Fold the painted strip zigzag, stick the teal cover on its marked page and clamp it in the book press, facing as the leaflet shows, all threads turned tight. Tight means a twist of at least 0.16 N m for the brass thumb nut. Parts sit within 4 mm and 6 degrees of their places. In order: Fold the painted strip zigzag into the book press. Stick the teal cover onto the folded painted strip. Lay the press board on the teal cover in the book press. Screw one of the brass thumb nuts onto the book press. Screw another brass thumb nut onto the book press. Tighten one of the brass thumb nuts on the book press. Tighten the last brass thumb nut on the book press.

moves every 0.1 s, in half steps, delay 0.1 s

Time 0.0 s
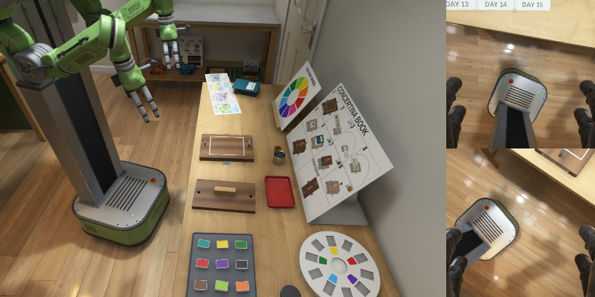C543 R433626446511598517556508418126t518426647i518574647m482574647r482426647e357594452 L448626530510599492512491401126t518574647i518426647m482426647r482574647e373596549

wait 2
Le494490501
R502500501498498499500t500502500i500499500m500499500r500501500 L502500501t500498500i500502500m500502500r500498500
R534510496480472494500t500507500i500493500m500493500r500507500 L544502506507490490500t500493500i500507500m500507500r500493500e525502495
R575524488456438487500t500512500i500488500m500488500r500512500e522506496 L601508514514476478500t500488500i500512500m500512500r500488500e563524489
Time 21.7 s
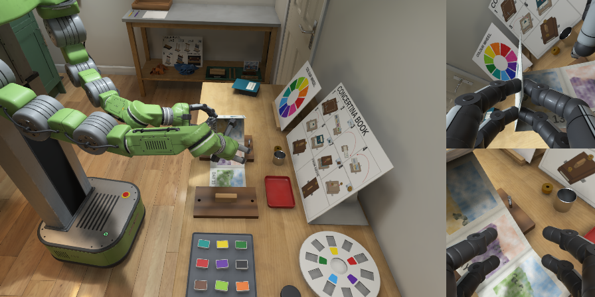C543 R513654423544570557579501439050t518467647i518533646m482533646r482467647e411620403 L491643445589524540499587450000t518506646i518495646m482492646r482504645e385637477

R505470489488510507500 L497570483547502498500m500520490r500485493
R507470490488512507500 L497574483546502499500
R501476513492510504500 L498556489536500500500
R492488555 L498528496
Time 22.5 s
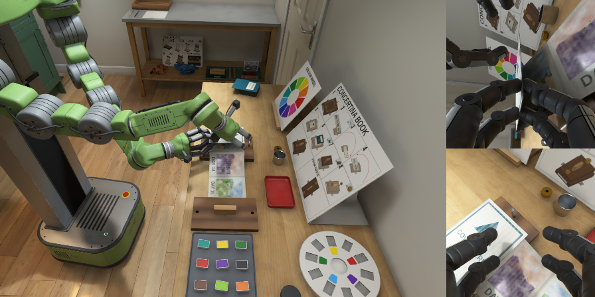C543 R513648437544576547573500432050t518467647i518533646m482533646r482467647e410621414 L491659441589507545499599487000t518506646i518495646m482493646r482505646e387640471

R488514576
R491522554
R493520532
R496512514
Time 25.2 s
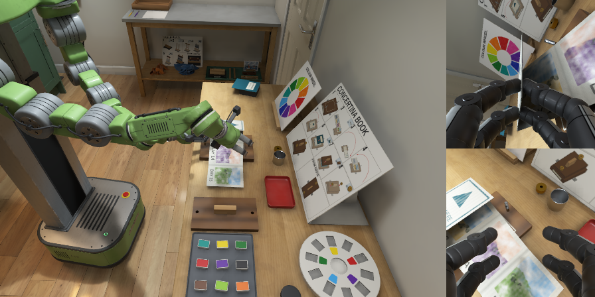C543 R513649426544574551575501434050t518467647i518533646m482533646r482467647e410620406 L491655458589518542499593463000t518506646i518495646m482493646r482505646e380645488

R484512516506490494500 L499478555464500500500
R484514516509490494500 L499482555466500501500
R486512514509492494500 L499484555468498501500
R484512513508492496500 L500486558473498501500
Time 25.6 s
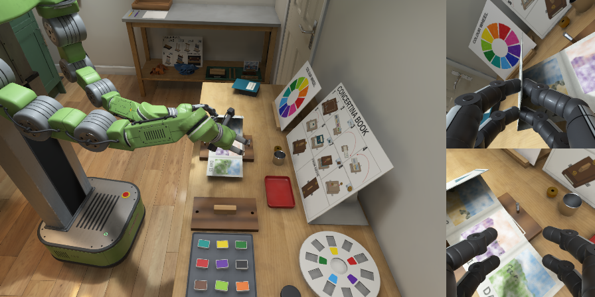C543 R510652429543569557579501439050t518467647i518533646m482533646r482467647e408625406 L492652470589528536498580441000t518506646i518495646m482493646r482505646e376646496

R483512515508490496500 L499488559476500501500
R484510516509490494500 L499490559477500499500
R484512516509492494500 L499492559478500500500
R486512514506492494500 L500492558478498500500
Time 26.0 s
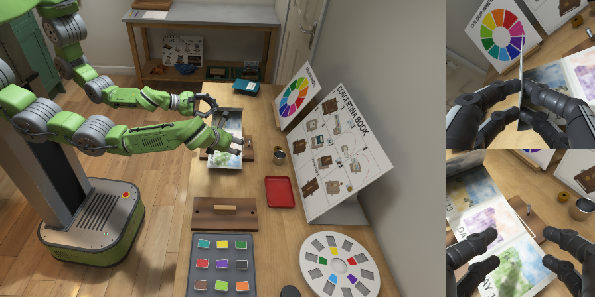C543 R507654432542564564583501445050t518467647i518533646m482533646r482467647e406629406 L492650481589534530498569427000t518506646i518495646m482493646r482505646e372646503

R486514514508490496500 L500492558478498500500
R486512514508490496500 L500492558478500500500
R483512515508492496500 L500494558478500500500
R483512515507492493500 L500492558478500500500
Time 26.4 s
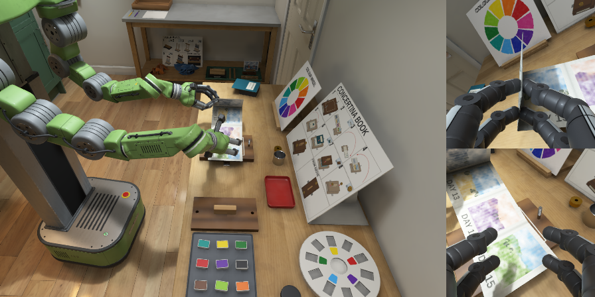C543 R505657435540560570587501450050t518467647i518533646m482533646r482467647e404632406 L492648493589539524498556417000t518506646i518495646m482493646r482505646e368646509

R484514513507490493500 L499492559478500500500
R487512513508492496500 L498492554480500501500
R490508508506494499500 L499496533487500501500
R495502504 L498498513i500512495m500520489
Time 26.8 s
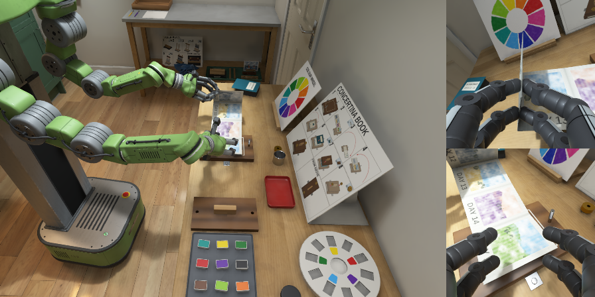C543 R502660438538554575589500455050t518467647i518533646m482533646r482467647e403635406 L492647504589542518498543410000t518506646i518495646m482493646r482505646e366646512

hold
hold
hold
hold
R497502505 L498502513477500499500
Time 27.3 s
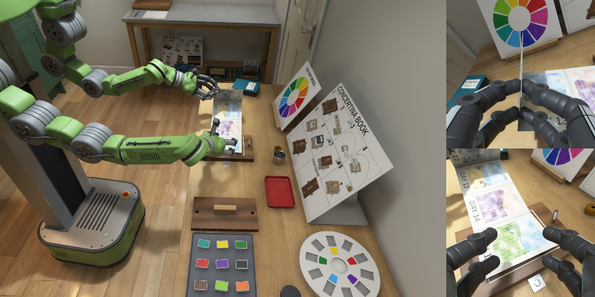C543 R502660438537554576590500456050t518467647i518533646m482533646r482467647e403635406 L492647505589543518498542410000t518506645i518494646m482493646r482505646e366646512

R498508511501498498500 L499504531454500501500
R497510512 L499504540444500501500
R498510511501498498500e502498501 L499502538444500501500e502506516
R498510511503498499500e505500503 L499504538444500501500e503508514
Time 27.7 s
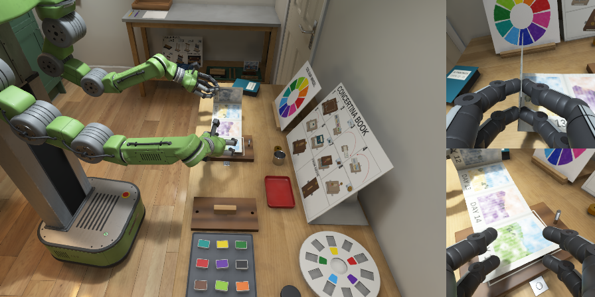C543 R502662440537553576590500457050t518467647i518533646m482533646r482467647e403635406 L492649510588546504498513401000t518506645i518494646m482493646r482505646e364646515

R499510512503496499500e506500502 L499504538444500501500e503504514
R499508512 L499508538444500501500e501500513
R498510511501498498500e503496502 L498506535444500501500e506502516
R496508509502498497500e501500503 L498506535444500501500
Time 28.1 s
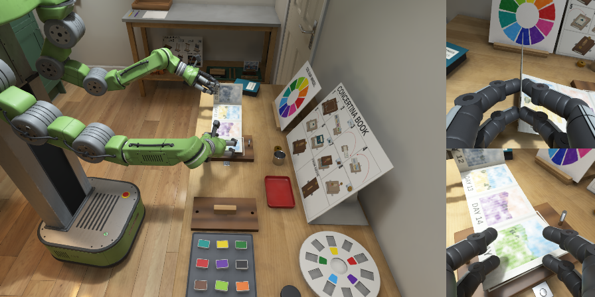C543 R502664443535552578591500459050t518467647i518533646m482533646r482467647e403635407 L493650517588545486498473404000t518506645i518494646m482493646r482505646e365646518

R496510509503498499500e503502502 L497506537444500501500
R498510511503496499500 L499506538444500501500
R499508512 L499504533447500501500
L498504521466500501500
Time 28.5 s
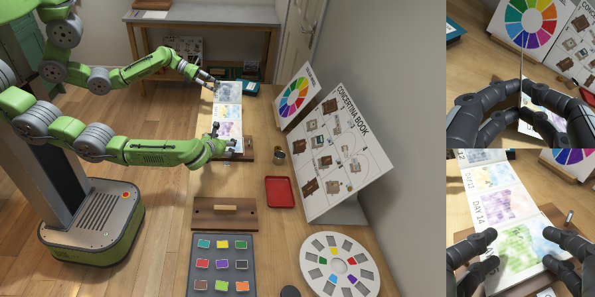C543 R502666445534550580592500461050t518467647i518533646m482533646r482467647e404636407 L493651525588537469499437422000t518506645i518494646m482493646r482505646e366648522

L497502508
L497496501498500499500
hold
hold
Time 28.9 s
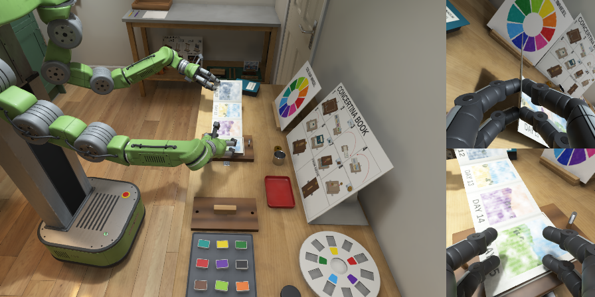C543 R502667445534550580592500461050t518467647i518533646m482533646r482467647e404636408 L492652526588533465499429430000t518506645i518494646m482493646r482505646e367648522

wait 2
L498498499
hold
L499498497
hold
L498498499
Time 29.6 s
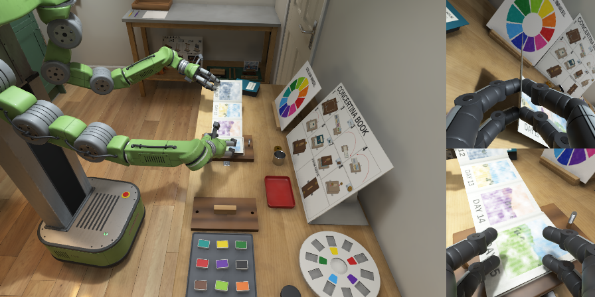C543 R502667445534550580592500461050t518467647i518533646m482533646r482467647e404636408 L493652526588533465499429429000t518506645i518494646m482493646r482505646e367648522

hold
L498504503491500499500
R497500501 L496516509471500500500
L497526515457500500500
R497502501 L496528517451500501500
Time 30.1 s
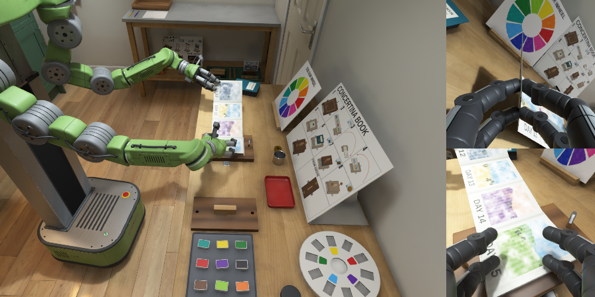C543 R502667445534550580592500461050t518467647i518533646m482533646r482467647e404636408 L493654527588529461499421439000t518506645i518494646m482493646r482505646e367649523

L497528515451500501500
L497528515452500499500
R498500499 L497528515452500499500
R498502499 L497528515451500501500
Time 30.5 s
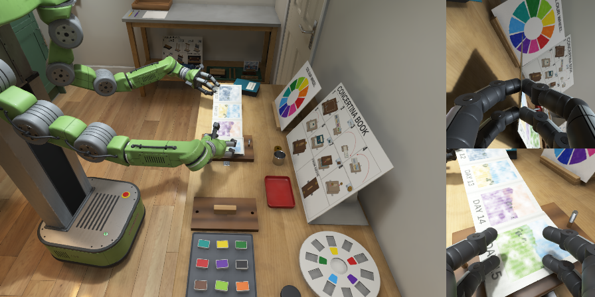C543 R502667446534550580592500461050t518467647i518533646m482533646r482467647e404636408 L492659530588514454499405470000t518506645i518494646m482493646r482505646e368653525

R498504499 L497522512463500502500
R498506499 L498510506481500499500
R496508499
R496510499
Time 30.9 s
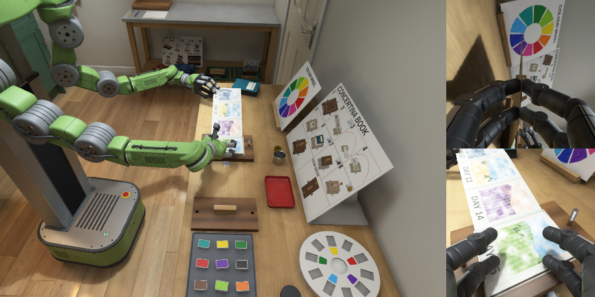C543 R502669445534550580592500461050t518467647i518533646m482533646r482467647e404636408 L492663533587504452500400492000t518506645i518494646m482493646r482505646e370654527

R497508498
hold
hold
hold
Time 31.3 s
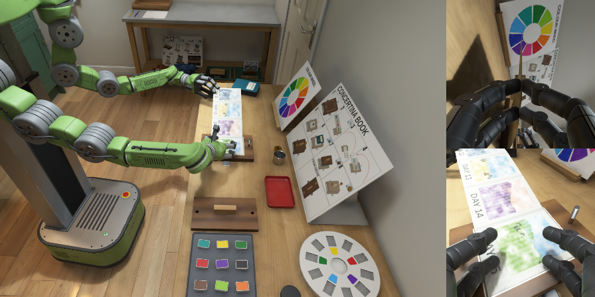C543 R502670445534550580592500461050t518467647i518533646m482533646r482466647e404636407 L492663532587504452500400492000t519506645i518494646m482493646r482505646e369654526

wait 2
Rr500501499
L499500497
hold
Rr500502500
hold
R497504501m500499501r500501501 L497492498
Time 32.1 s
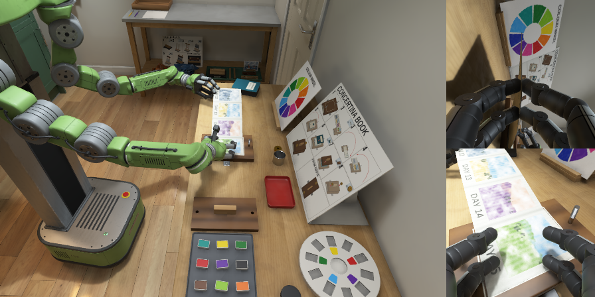C543 R502670445534550580592500461050t518467647i518533646m482533646r482467646e404636407 L492663532587504452500400492000t519506645i518494646m482493646r482505646e370654526

R497506501 L497484493497500501500
R497508501 L498476489
L499470483503500499500
L499468480510500499500
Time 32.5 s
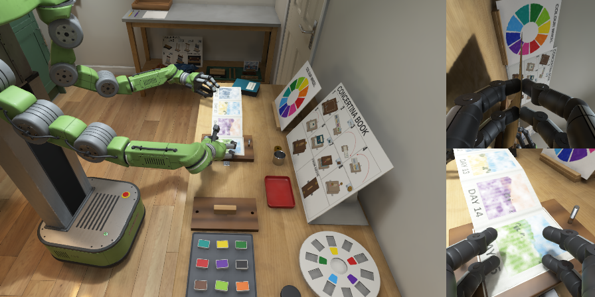C543 R502670445534550580592500461050t518467647i518533646m482533647r482467646e404636407 L492659530587504452500400492000t519506645i518494646m482493646r482505646e369653526

L498466477516500498500
L499468476520500499500
L499466476520500499500
L498474482514500500500
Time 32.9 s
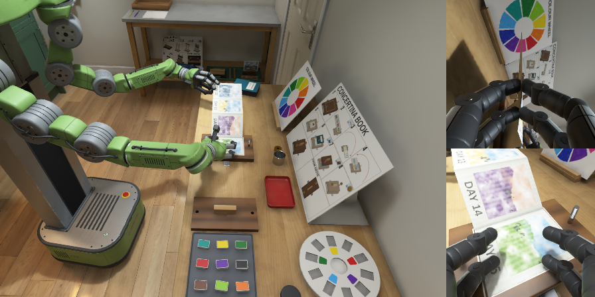C543 R502670445534550580592500461050t518467647i518533646m482533647r482467647e404636407 L492652526588510453499402479000t519506645i518494646m482493646r482505646e367651524

L499486490507500500500
hold
hold
hold
hold
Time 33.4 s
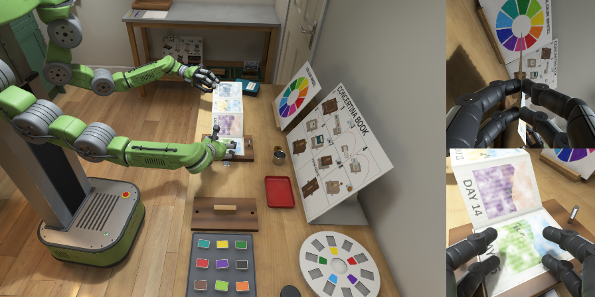C543 R502670445534550580592500461050t518467647i518533646m482533647r482467647e404636407 L492651524588511453500403476000t519506645i518494646m482493646r482505646e367650523

Rm500500499 L499474473524500499500t500487493m500521488r500483491
L497450447549500499500
L497436433559500498500
R496508499r500502501e499500502 L497438433558500500500e503476485
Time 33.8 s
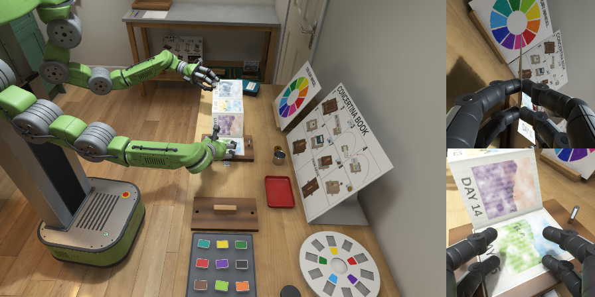C543 R502670445534550580592500461050t518467647i518533646m482533646r482467646e404636407 L492643516588523458499413451000t518506645i518494646m482493646r482505646e365647521

Re499498502 L498436434558502500500e514488486
Re500498500 L497438436559500498500e524490485
Re500498500 L498446431559500498500e529492481
Rr500501500e500498500 L497456426559500498500e534490474
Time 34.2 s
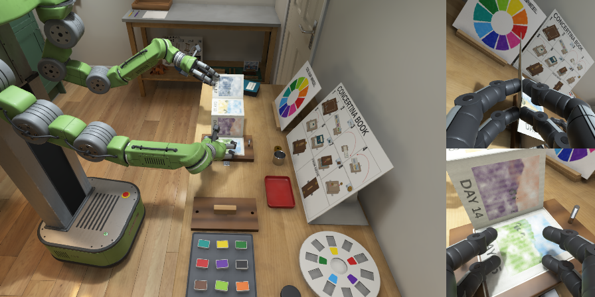C543 R502670445534550580592501461050t518467647i518533646m482533646r482468647e404635407 L492631502588537471498441419000t518506645i518494646m482493646r482505646e369644517

L497464421560500499500e534486467
L498470417560500499500
Rr500500501 L497474414558500500500
Rr500499500 L497476414558500500500
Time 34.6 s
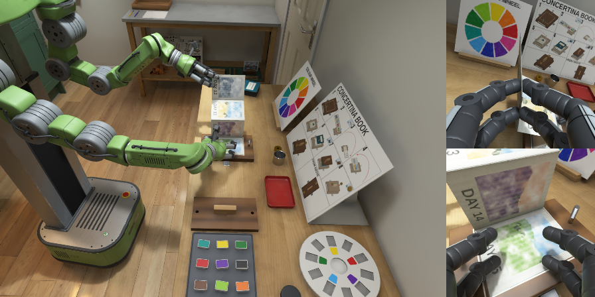C543 R502670445534550580592500461050t518467647i518533646m482533646r482468647e404635407 L492625486588546489498480402000t518506645i518494646m482493646r482505646e376641509

L497484414558500500500
Rm500500501 L496492413556500499500
L496496413554500498500
R496506499 L496498416552500498500
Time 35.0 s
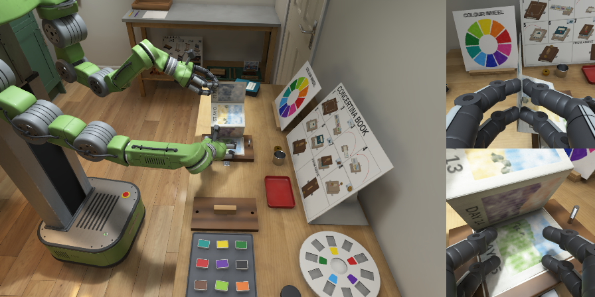C543 R502670445534550580592500461050t518467647i518533646m482532646r482467646e404635407 L491623468588546508499520402000t518506646i518494646m482493646r482505646e381636497

R498498496 L495502439537500498500
R503486488497504501500m500502500 L496508466523502498500
R516476462492510504500 L497510483516502498500
R528468437488516507500 L497508486513502499500
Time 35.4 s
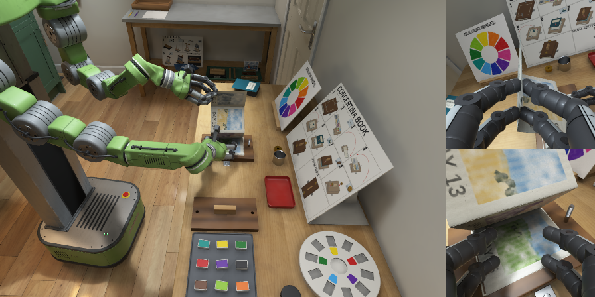C543 R504668441536552577591500458050t518467647i518533646m482533647r482467647e405633406 L491624459589543518498541409000t518506645i518494646m482493646r482505646e383635490

R534468424486518507500m500501500 L497508486514500500500
R533470428486518507500m500499500 L498514482517500499500
R524468449486516507500m500499500 L497530472530500498500
R513468473488514507500 L498550463544500498500
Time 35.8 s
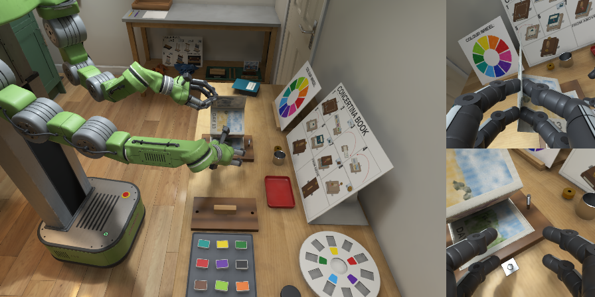C543 R511662427542561567585501447050t518467647i518533646m482533647r482467647e409624402 L491628455589540524498554416000t518506645i518494646m482493646r482505646e383635487

R506470487488512507500 L497558457552500498500
R505470489488512507500 L496560459553500499500
R505470489490512508500 L496564463552500498500
R507470490490510508500 L498566470550502497500
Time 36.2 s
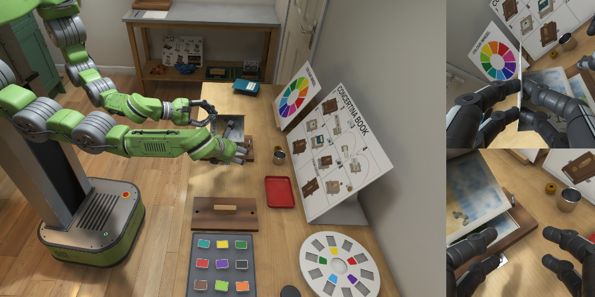C543 R512656423544568559580501440050t518467647i518533646m482533647r482467647e410621403 L491640446589528537499581442000t518506645i518494646m482493646r482505646e384637479

R507468490490510508500 L497570476549502499500
R507470490490510508500 L498572482549500499500
R505470489490512508500 L497572483549500499500
R505472496491510506500 L497566486544502498500
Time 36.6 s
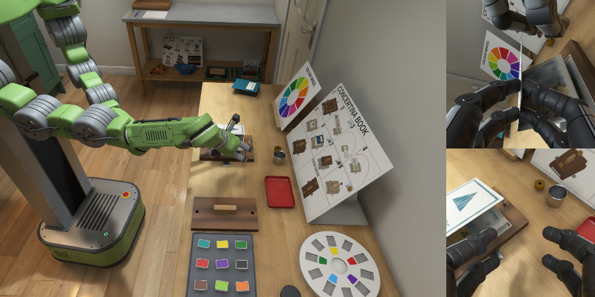C543 R514651421544574551575501434050t518467647i518533646m482533647r482467647e412614404 L491655442589512544500597474000t518506645i518494646m482493646r482505646e386640473

R497482534493506503500 L497542493527502499500
R489494574
R484502600
R486502601
